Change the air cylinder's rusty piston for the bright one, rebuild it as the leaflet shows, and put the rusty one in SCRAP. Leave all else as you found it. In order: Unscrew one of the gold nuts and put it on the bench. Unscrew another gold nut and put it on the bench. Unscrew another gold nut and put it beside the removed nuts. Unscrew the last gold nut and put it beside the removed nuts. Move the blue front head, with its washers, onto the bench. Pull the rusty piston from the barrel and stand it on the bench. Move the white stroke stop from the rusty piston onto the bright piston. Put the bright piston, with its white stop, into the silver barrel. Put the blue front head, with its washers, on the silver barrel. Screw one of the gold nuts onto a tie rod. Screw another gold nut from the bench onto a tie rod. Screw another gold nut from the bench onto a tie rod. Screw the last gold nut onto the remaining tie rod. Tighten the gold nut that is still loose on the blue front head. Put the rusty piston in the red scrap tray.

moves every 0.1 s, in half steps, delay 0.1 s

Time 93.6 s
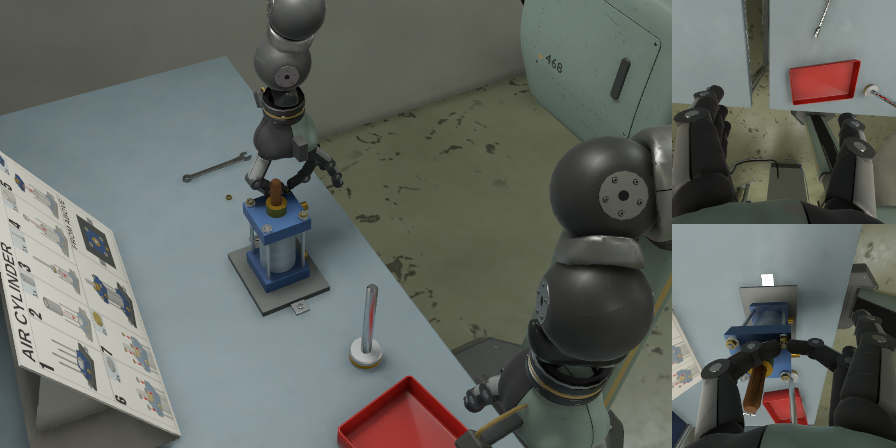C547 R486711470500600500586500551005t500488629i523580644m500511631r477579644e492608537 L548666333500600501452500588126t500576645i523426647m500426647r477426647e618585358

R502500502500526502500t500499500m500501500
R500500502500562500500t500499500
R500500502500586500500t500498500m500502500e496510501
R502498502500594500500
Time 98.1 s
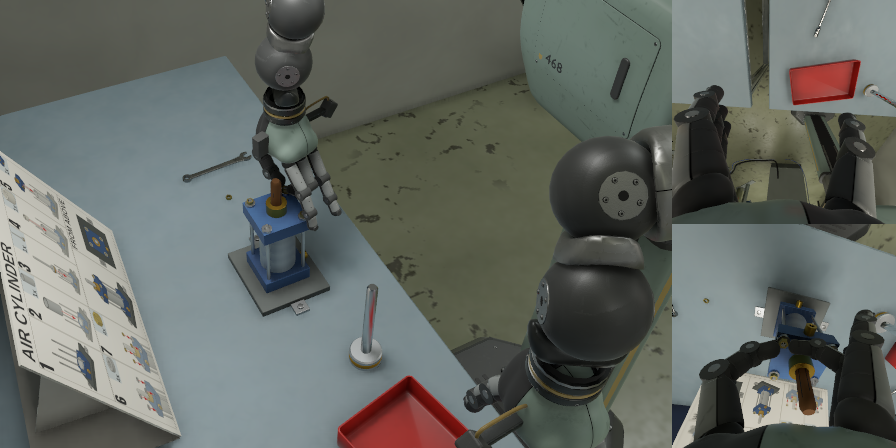C547 R486711470500600500565500424008t500487629i523585642m500513631r477583643e491614539 L548666333500600501452500588126t500576645i523426647m500426647r477426647e618585358

R502498502500540500500i500514490r500515490
R502498502i500509493r500511492
Ri500507494r500507494
hold
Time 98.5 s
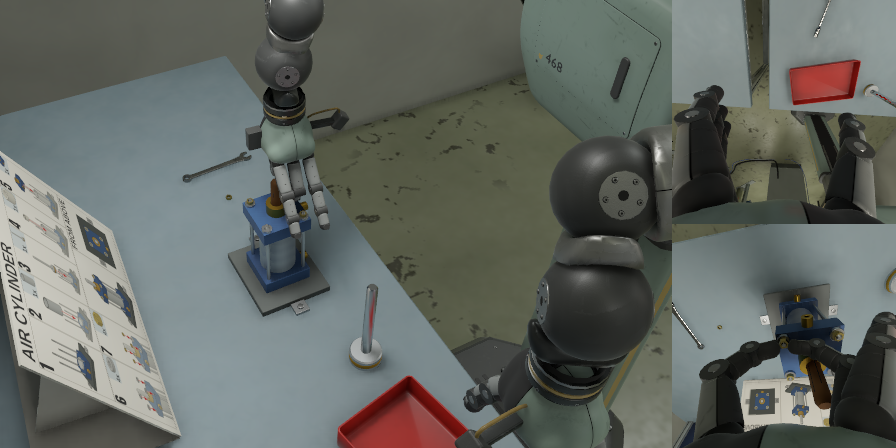C547 R486711470500600500541500409007t500487629i523598633m500512631r477599632e490615539 L548666333500600501452500588126t500576645i523426647m500426647r477426647e618585358

Rt500503500i500504496m500496500r500503498
Rt500505500m500495500
Rm500499500
Rt500501499i500503497m500496498
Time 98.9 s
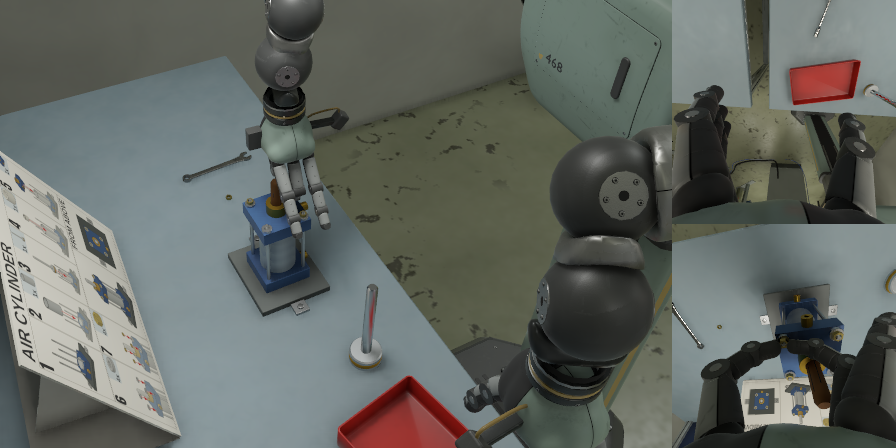C547 R486711470500600500541500409005t500488630i523599632m500511632r477603629e490615539 L548666333500600501452500588126t500576645i523426647m500426647r477426647e618585358

Rt500503497i500501499m500494496r500497503
Ri500500499r500495504
R502500502500474500500t500504497i500499500m500492496
R502500502500430500500t500505497i500499500r500496503
R502500502500402500500i500500499m500491495r500494505e504486493
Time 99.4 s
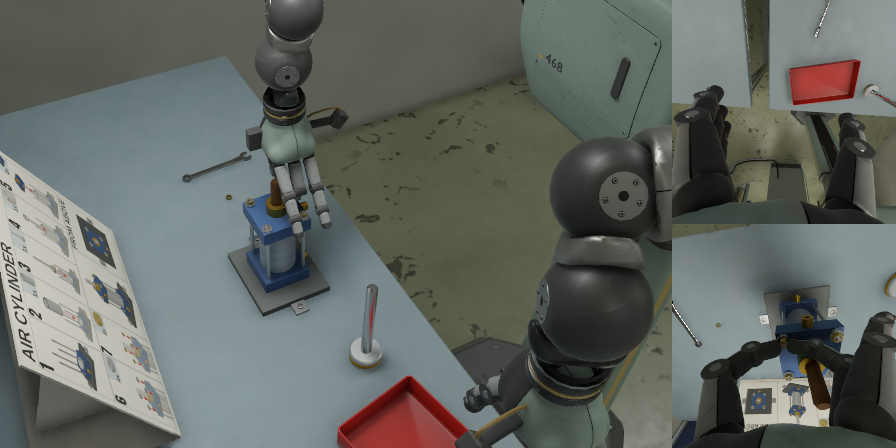C547 R486711470500600500549500413005t500488629i523595635m500511631r477598633e490615539 L548666333500600501452500588126t500576645i523426647m500426647r477426647e618585358

R502500502500394500500t500506497i500501499m500490495r500494505
R502500502500390500500t500506496i500501499m500489494r500494504
R502500502498390500500t500507496i500501499r500498501e504486491
R502500502498390500500i500501499m500488493r500499501
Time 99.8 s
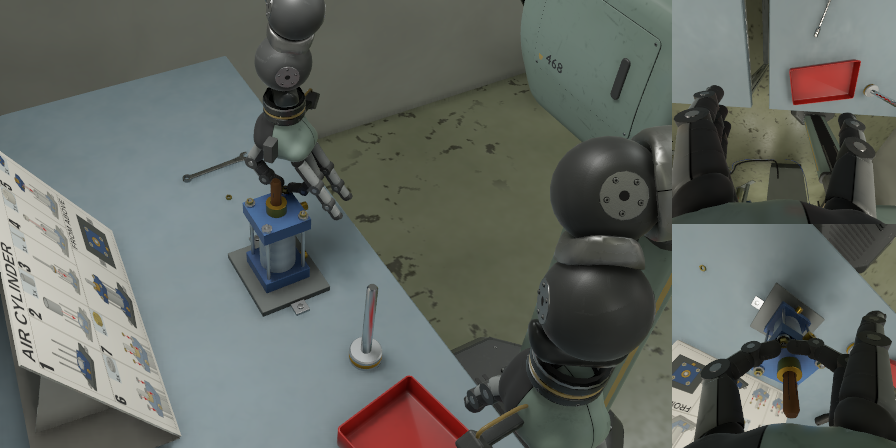C547 R486711470500600500596500473005t500488629i523591639m500511631r477592638e491612538 L548666333500600501452500588126t500576645i523426647m500426647r477426647e618585358

R502500502500390502500i500501499m500487493r500495503
R502500502500414502500t500508495i500502499m500486492
R502500502500460500500i500502499r500497502e503490495
Rr500496502
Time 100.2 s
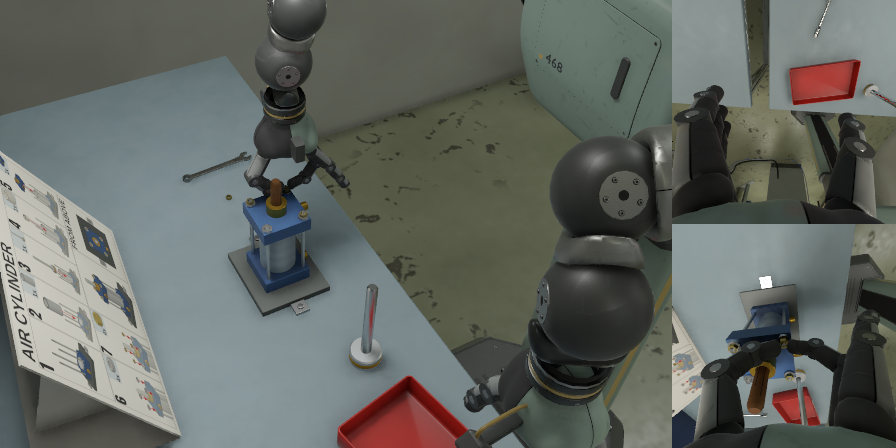C547 R486711470500600500588500547005t500488629i523587641m500511631r477587641e492609538 L548666333500600501452500588126t500576645i523426647m500426647r477426647e618585358

R502500502500500500500
hold
Rt500504497m500493496r500501500
R502500500500502500500t500499500m500499500r500503499
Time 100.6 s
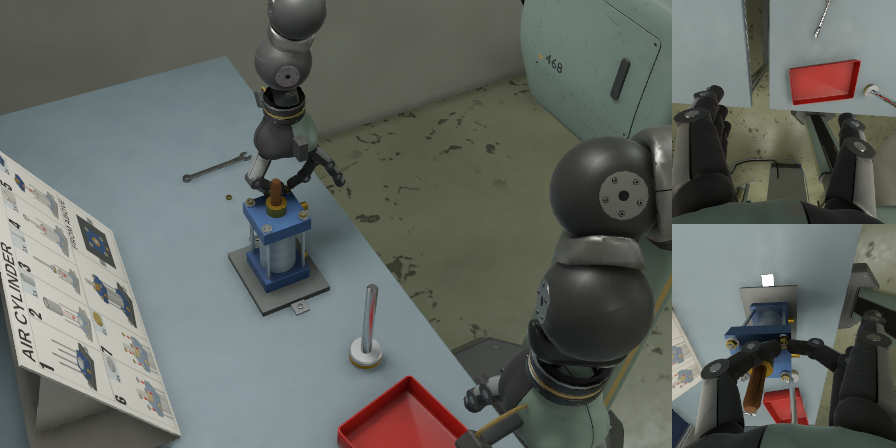C547 R486711470500600500586500551005t500488629i523589640m500511631r477583643e493608537 L548666333500600501452500588126t500576645i523426647m500426647r477426647e618585358

R502500500500526500500m500501500
R502500500500564500500t500499500
R500500502500586500500t500499500m500502500
R500500502500594500500t500499500r500500499e495512503
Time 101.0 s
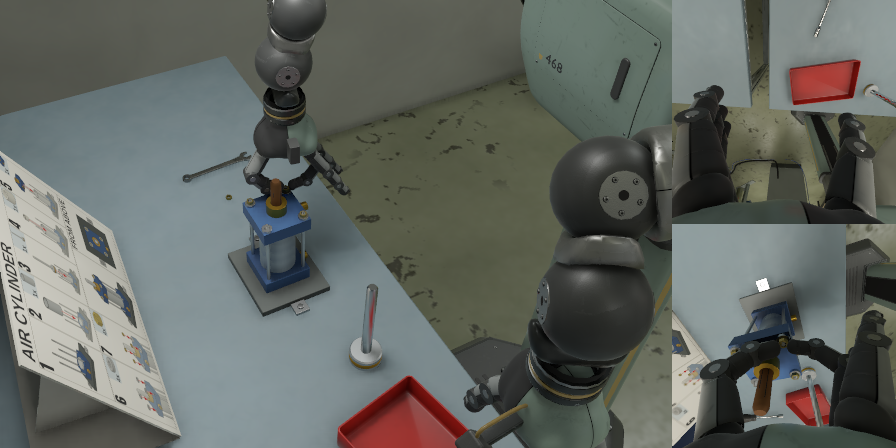C547 R486712470500600500598500521007t500487629i523589640m500511631r477587642e492609537 L548666333500600501452500588126t500576645i523426647m500426647r477426647e618585358

R502498502500596500500i500501499r500502498
R502498502500596500500
R502498502500596500500i500504497r500506496
R502498502500594498500i500508494r500510494e496512497
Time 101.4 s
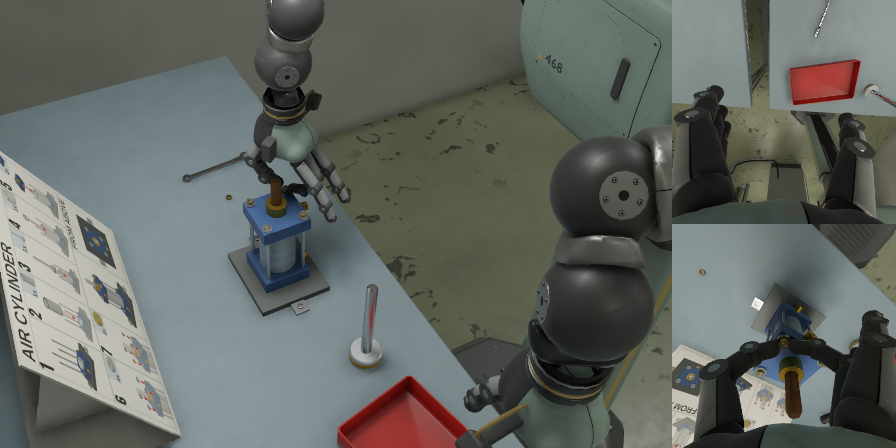C547 R486711470500600500587500451008t500486629i523590639m500512631r477588640e491613539 L548666333500600501452500588126t500576645i523426647m500426647r477426647e618585358

R502500502500574498500i500510493r500511492
R502498502500534500500i500508493r500509493
Ri500505495r500506495
Ri500504496r500504497
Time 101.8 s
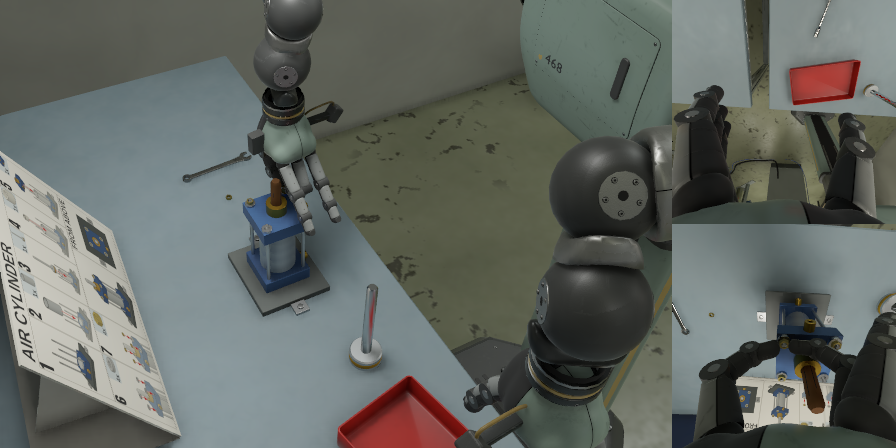C547 R486711470500600500559500419008t500486629i523598633m500512631r477599632e491614539 L548666333500600501452500588126t500576645i523426647m500426647r477426647e618585358

R502498500500500500500i500504496
Rr500501499
hold
R502500502t500504500i500505496m500496500
Rt500505500m500494500r500501499
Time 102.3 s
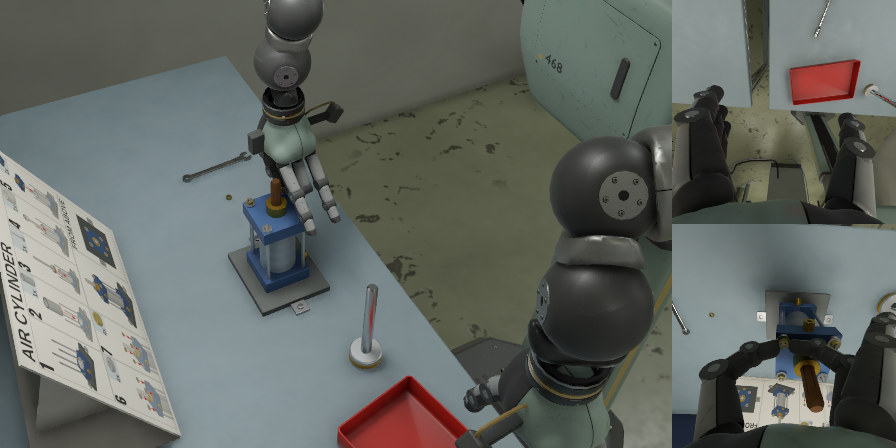C547 R486711470501600500559500419008t500486629i523598633m500512631r477602630e491614539 L548666333500600501452500588126t500576645i523426647m500426647r477426647e618585358

Rt500505500
Rt500501499m500497498
Rt500503497i500499500m500494495r500497503
Ri500498502r500494505
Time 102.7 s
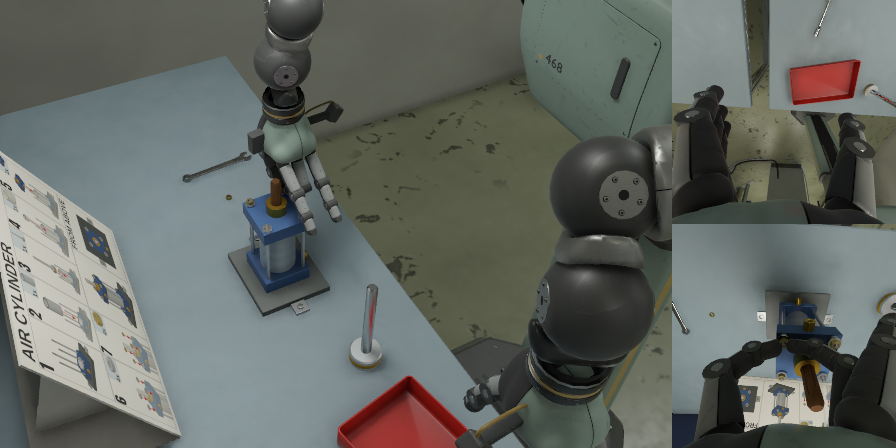C547 R486711470500600500559500419004t500488630i523601630m500510632r477602629e491614539 L548666333500600500452500588126t500576645i523426647m500426647r477426647e618585358

R502500502500478500500t500504498i500497502m500493497
R502500502500438500500t500505498i500498501m500493497r500496503
R502500502500412502500t500505497i500498501m500492496r500495504e504486493
R502500502498404502500i500499500m500491496r500494505
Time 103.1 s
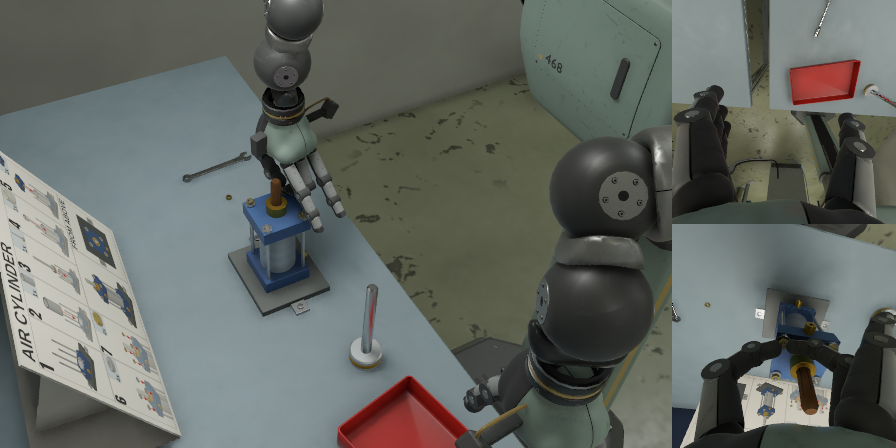C547 R486711470501600500575500434004t500488629i523595635m500510631r477597634e491614539 L548666333500600501452500588126t500576645i523426647m500426647r477426647e618585358

R502500502500404500500t500506497i500501499m500490495r500494504
R502500502500404500500t500507496i500501499r500497502e503488486
R502500502500402500500i500502499m500489494r500499501
R502500502500402500500i500502499m500488493r500496502
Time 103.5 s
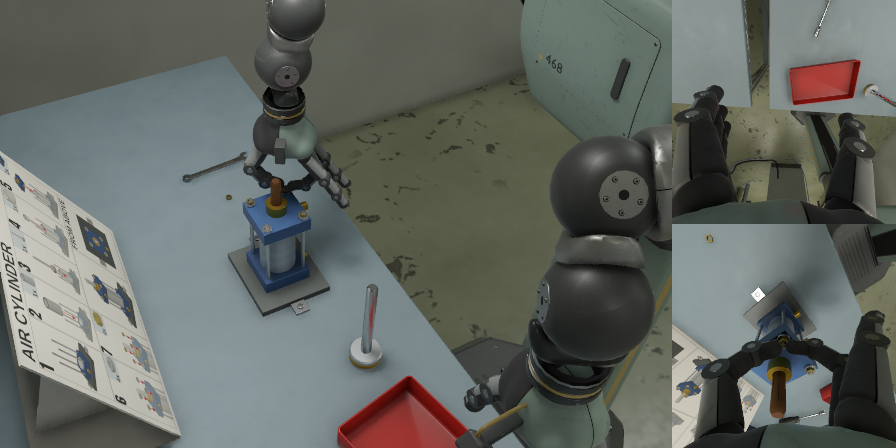C547 R486711470500600500600500502004t500488629i523590639m500510631r477590639e492610538 L548666333500600500452500588126t500576645i523426647m500426647r477426647e618585358

R502500502500424500500t500508495i500501499m500487493r500496502e504488491
R502500502498464500500
Ri500499501m500487492r500495503
Ri500496503r500494503
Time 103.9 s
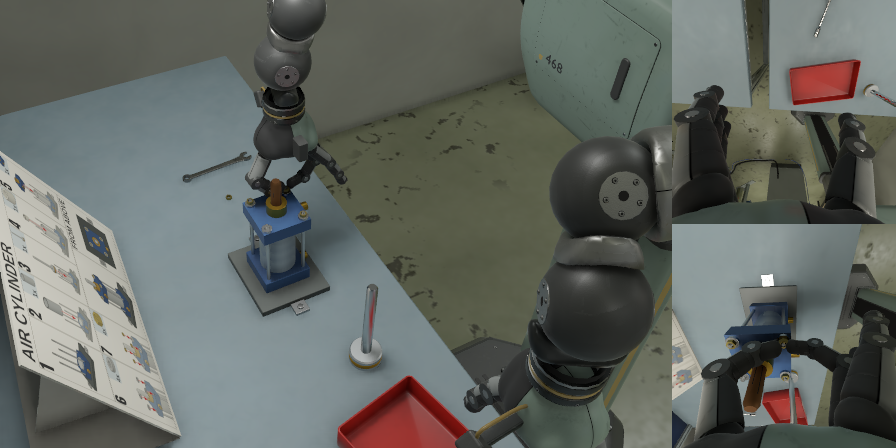C547 R486711470500600500585500552004t500488629i523590639m500510631r477587641e493608537 L548666333500600501452500588126t500576645i523426647m500426647r477426647e618585358

hold
Rt500504498i500498501m500493497r500499500
R502500500502504502500t500500501i500502498m500499500r500504498
R502500500502528502500t500499500i500504497m500501500
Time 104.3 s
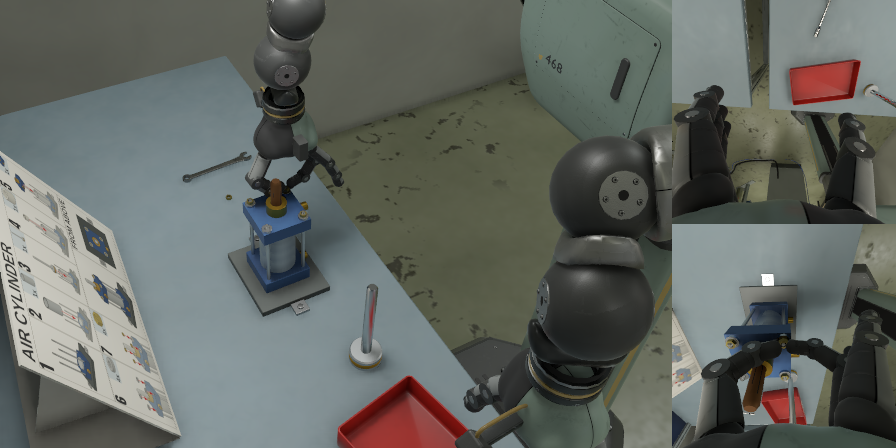C547 R486711470501600500585500552004t500488629i523587642m500510631r477581643e493608538 L548666333500600501452500588126t500576645i523426647m500426647r477426647e618585358

R500500500500570500500i500507495
R500502502498600500500t500498500m500502500e495514503
R501500504500608500500i500505497
R502498502500610500500m500501500
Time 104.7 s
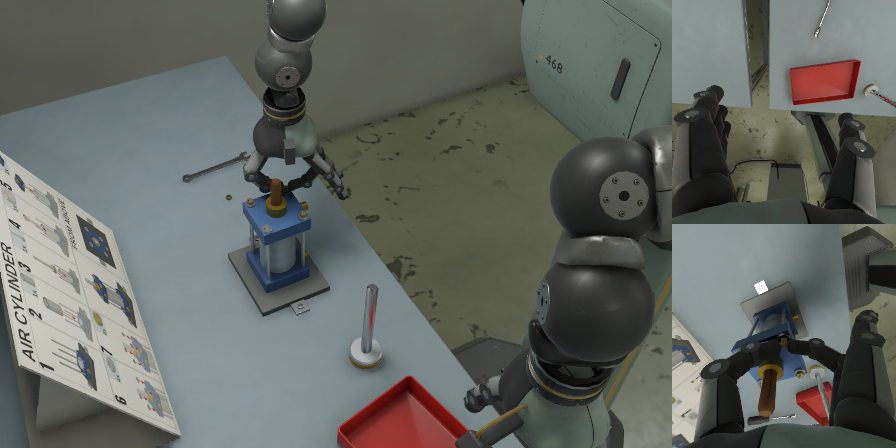C547 R486711470500600500600500508006t500487629i523587642m500511631r477585642e492610538 L548666333500600501452500588126t500576645i523426647m500426647r477426647e618585358

R502500500500610500500i500504497m500501500
R502500502500610500500i500507494r500509494e494518499
R502498502500608500500i500508494r500513491
R502498502500584500500i500508494r500512492
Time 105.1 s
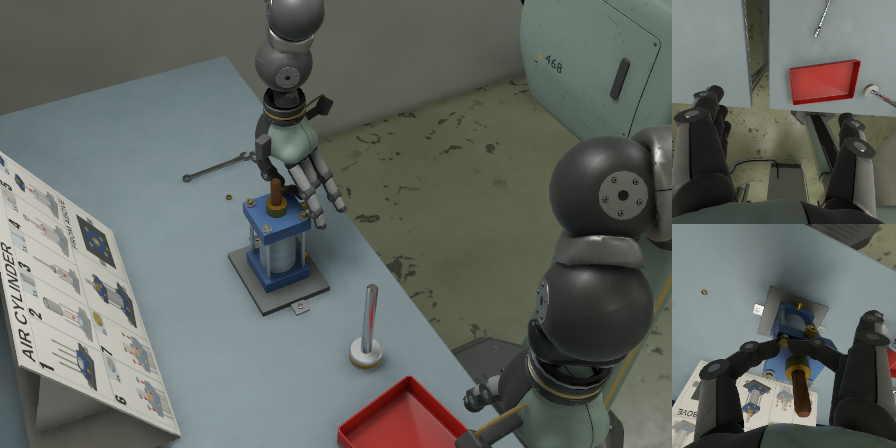C547 R486712470500600500573500431008t500486630i523589640m500512631r477587641e491614539 L548666333500600501452500588126t500576645i523426647m500426647r477426647e618585358

R502498502500540500500t500500499r500509494
Ri500504497r500505496
Ri500504497m500499500r500503497
Ri500504497
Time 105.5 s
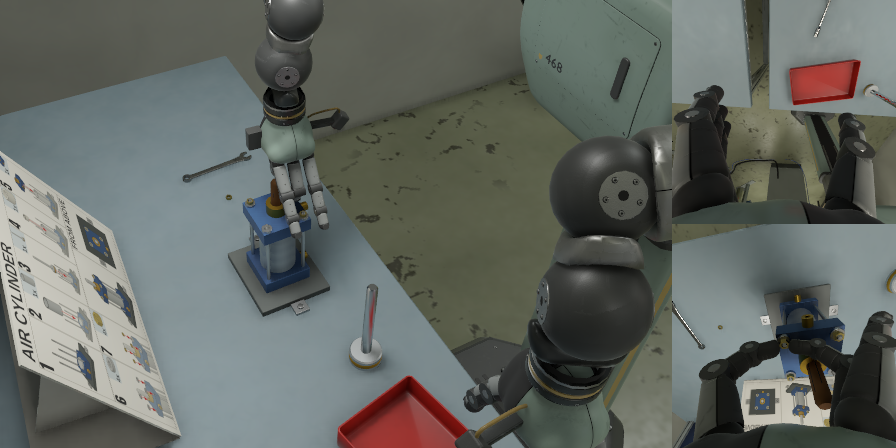C547 R486711470500600500541500409008t500486629i523595635m500513631r477600631e490616539 L548666333500600501452500588126t500576645i523426647m500426647r477426647e618585358

Rt500503500i500506495m500496499
Rt500505500m500494499
Rm500499499
Rt500500499m500498498
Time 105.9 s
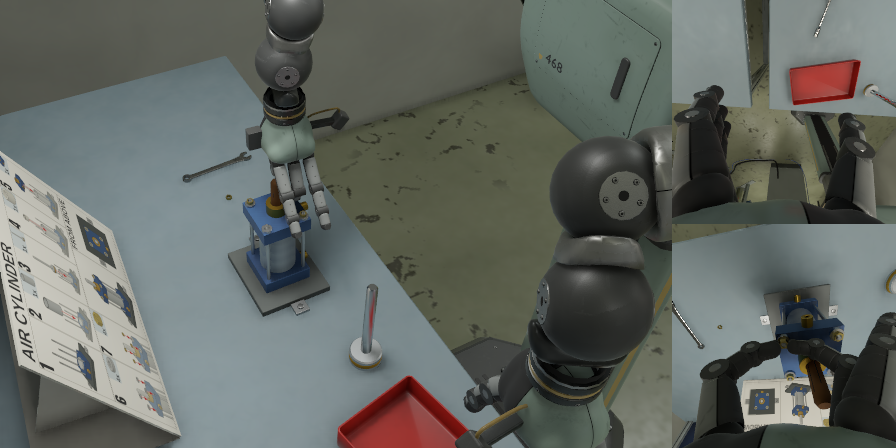C547 R486711470500600500541500409005t500488629i523601631m500511631r477599632e490616539 L548666333500600501452500588126t500576645i523426647m500426647r477426647e618585358

Rt500503497i500499501m500493495r500502499
Rt500505495i500495504m500488493r500498501
R502500502500474500500t500507496i500492506m500487493r500495504e501492494
R502500502500430500500i500493505r500494505
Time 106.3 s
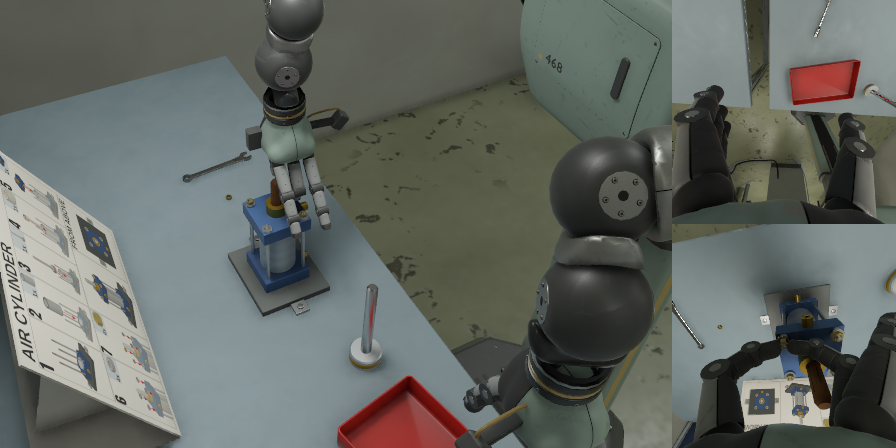C547 R486711470500600500544500410005t500488629i523599633m500511630r477598633e490616539 L548666333500600501452500588126t500576645i523426647m500426647r477426647e618585358

R502500502500400500500i500494505r500494505
R502500502498392500500i500493504r500493505e504488491
R500500502498390500500i500493504
R502500502500390500500i500494504
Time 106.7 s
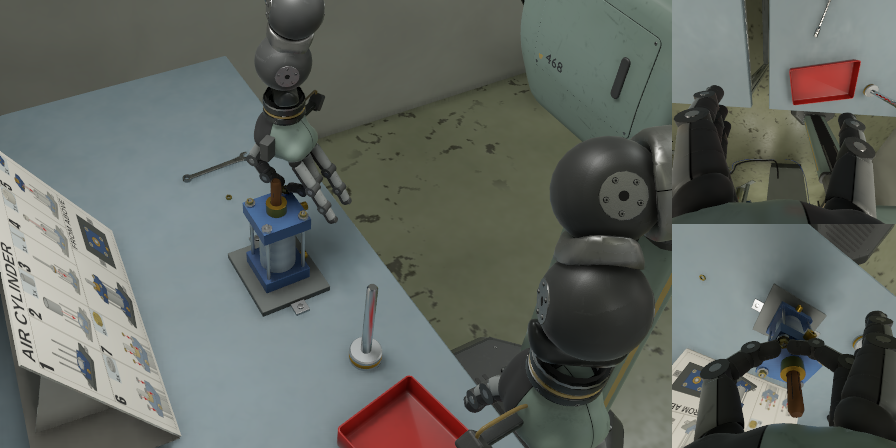C547 R486711470500600500593500463005t500488629i523590639m500511631r477591639e491613539 L548666333500600501452500588126t500576645i523426647m500426647r477426647e618585358

R502500502500390500500i500493504r500497502e505484487
R502500502500390500500
R502500500500416502500
R502500500500460500500t500507495i500496502
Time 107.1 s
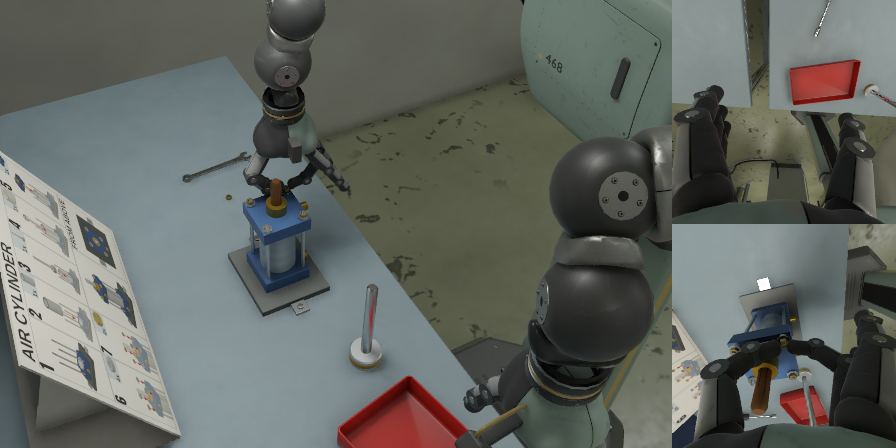C547 R486711470500600500591500542005t500488629i523582643m500511631r477587641e492609537 L548666333500600501452500588126t500576645i523426647m500426647r477426647e618585358

hold
hold
R502500500498502500500t500505497m500491495
R502500500498510500500t500502499i500501500m500497499
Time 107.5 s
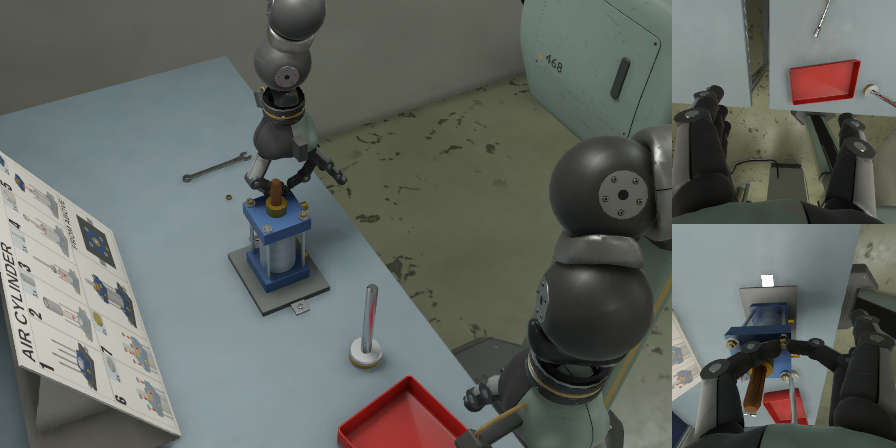C547 R486711470500600500586500551005t500488629i523579645m500511631r477587641e492608537 L548666333500600500452500588126t500576645i523426647m500426647r477426647e618585358

R502500500500544500500t500499500m500501500e499504496
R502500500502578500500
R502500502500590500500
R500498502500594500500t500499500i500502498m500501500r500502499
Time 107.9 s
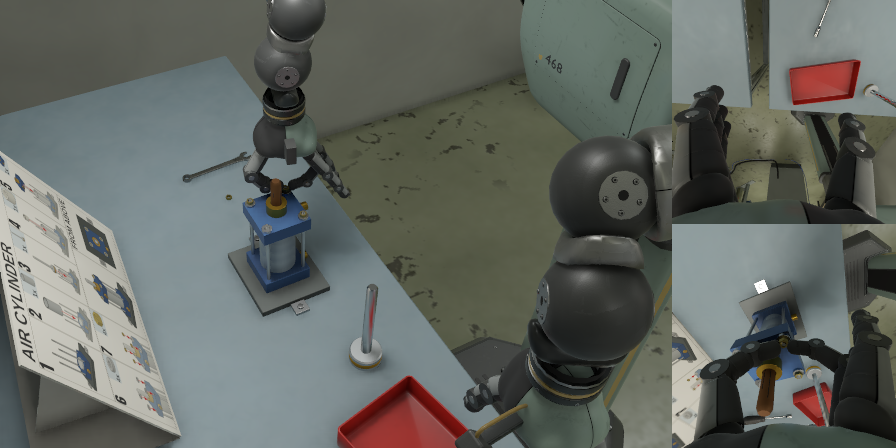C547 R486711470500600500599500513006t500487629i523581645m500511631r477587641e492610537 L548666333500600501452500588126t500576645i523426647m500426647r477426647e618585358

R499498504500596500500e496510499
R501498504500594500500i500509495r500506496
R504498503500594500500i500512493r500506496
R502500500500588500500i500512493
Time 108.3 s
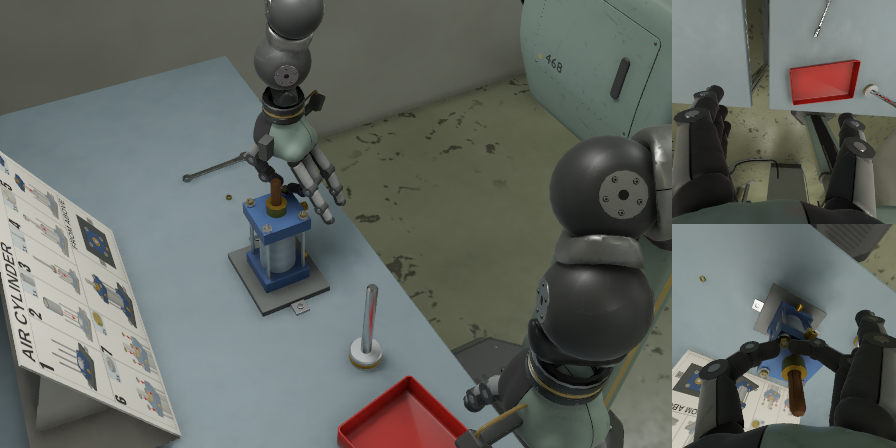C547 R486711470500600500583500444008t500487629i523586641m500512631r477591639e491612539 L548666333500600500452500588126t500576645i523426647m500426647r477426647e618585358

R502500502500556500500i500510492r500504497
R502498502i500508493r500504497
R502498502i500507494r500504497
Rr500504496
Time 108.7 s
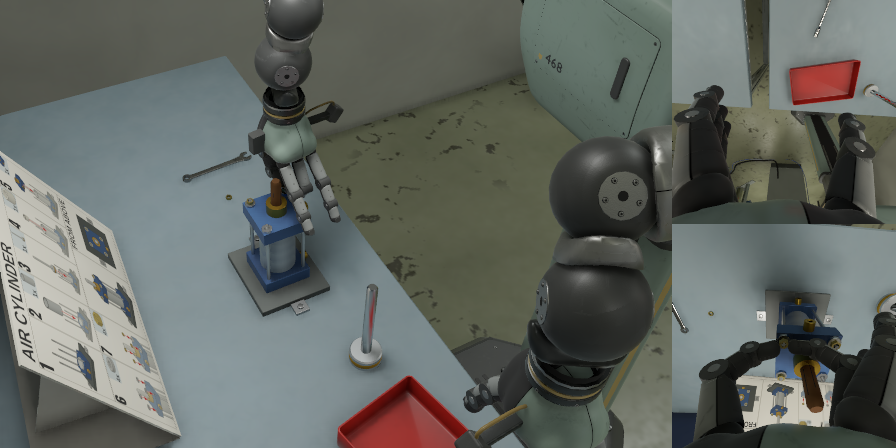C547 R486711470500600499560500420007t500487629i523598633m500512631r477595635e490615540 L548666333500600501452500588126t500576645i523426647m500426647r477426647e618585358

Rt500501500i500503497m500498500r500507494
Rt500505500m500495500
Rm500495500
Rm500499500
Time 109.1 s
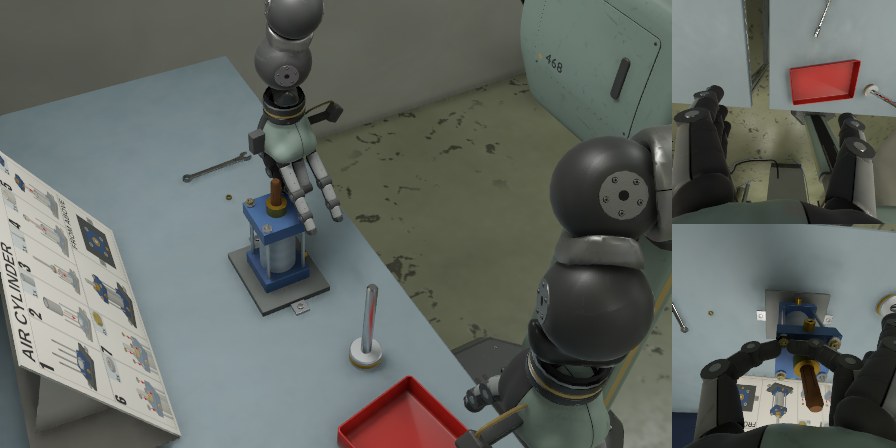C547 R486711470500600500560500420004t500488629i523602629m500510631r477601631e490615540 L548666333500600501452500588126t500576645i523426647m500426647r477426647e618585358

Rt500501498m500496497
Rt500504497i500499502m500492495r500497502
Rt500506495i500496504m500487492r500494505
Rt500507495i500494505r500494505
R502500502500494500500i500494505r500494505
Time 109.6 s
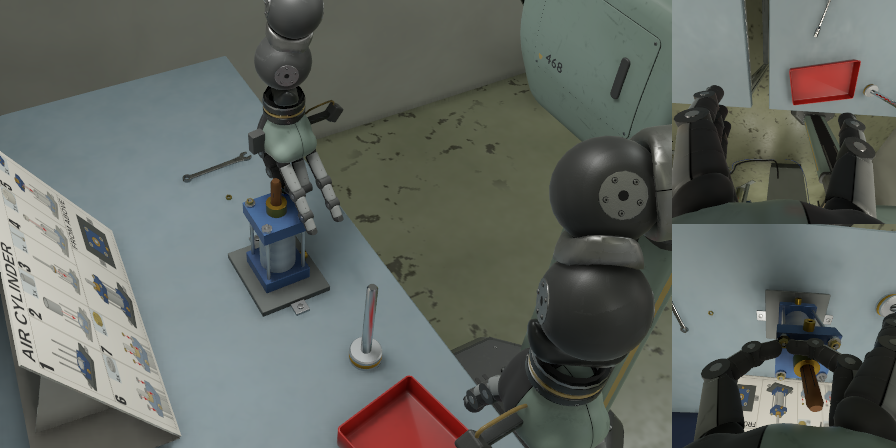C547 R486711470500600500560500420004t500488629i523602630m500510631r477599632e490615540 L548666333500600501452500588126t500576645i523426647m500426647r477426647e618585358

R502500502500460500500i500494505r500494505e502490490
R502500502500422500500i500494505r500493505
R502500502500406500500i500493505r500493505
R502500502500404500500i500493504r500496503e504486491
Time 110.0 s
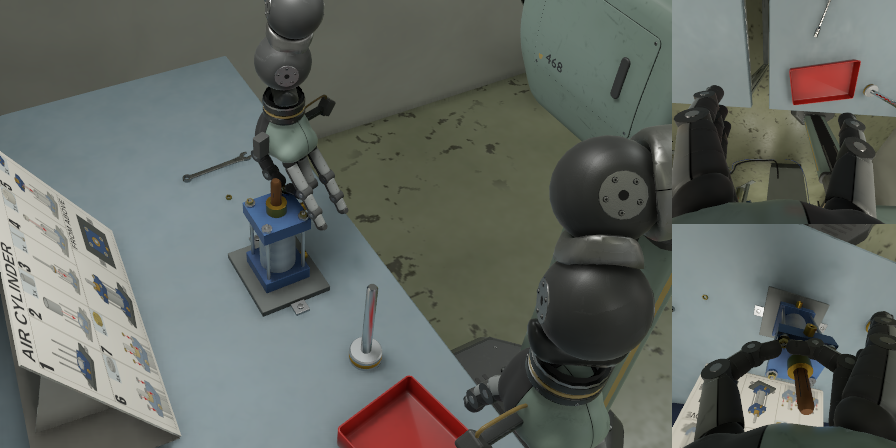C547 R486711470500600500581500442004t500488629i523594636m500510631r477593638e491613539 L548666333500600500452500588126t500576645i523426647m500426647r477426647e618585358

R502500502500404500500i500494504r500496502
R502500502500404502500i500494504r500499500
R502500502498404502500i500494503r500499500
R502500502498408500500i500497501r500496502e506482491
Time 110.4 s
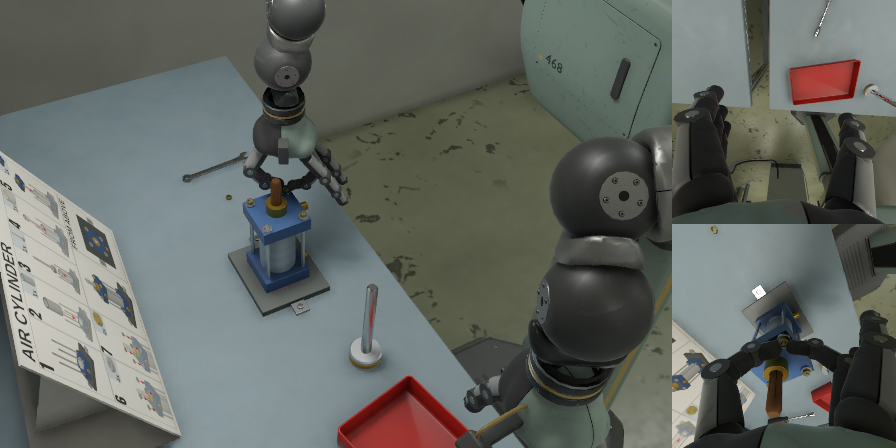C547 R486711470500600500599500511004t500488629i523587641m500510631r477587641e492610538 L548666333500600501452500588126t500576645i523426647m500426647r477426647e618585358

R502500502500442500500i500499500r500494503
Ri500497501
Ri500495502r500496502
Rr500496502
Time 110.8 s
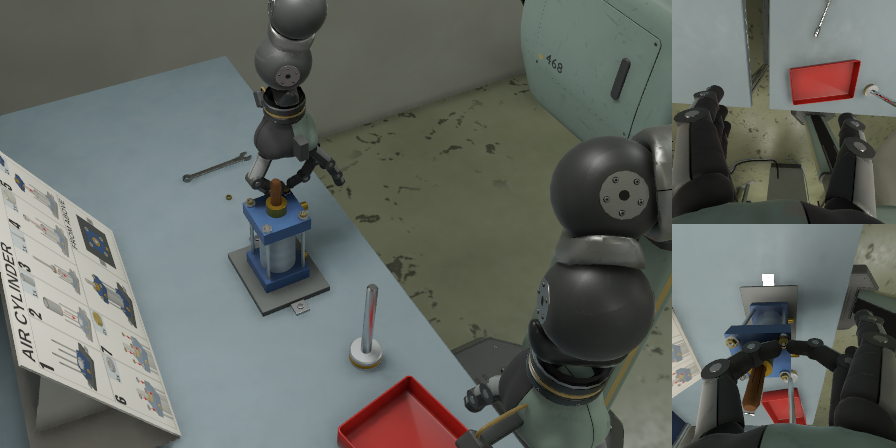C547 R486711470500600500585500552004t500488629i523582643m500510631r477582643e493607537 L548666333500600501452500588126t500576645i523426647m500426647r477426647e618585358

Rt500506497i500498501m500490495r500497501
R502500502500502500500t500502499i500501500m500497499r500501500
R502500502500512500500t500499500i500503499m500501500r500503499
R502500502500550500500i500502499
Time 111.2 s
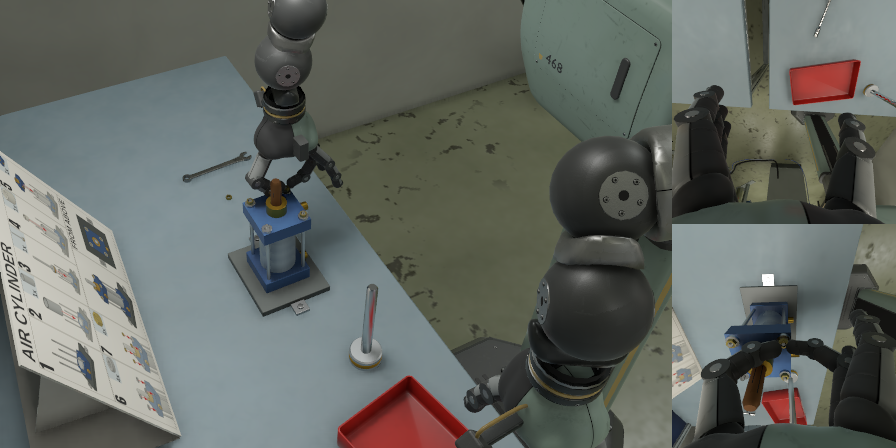C547 R486711470500600500586500551004t500488629i523579644m500510631r477580644e493607537 L548666333500600501452500588126t500576645i523426647m500426647r477426647e618585358

R500500502500588500500t500498500
R500498502500606500500m500501500
R502498502500610500500m500501500e494516499
R502500500500610500500
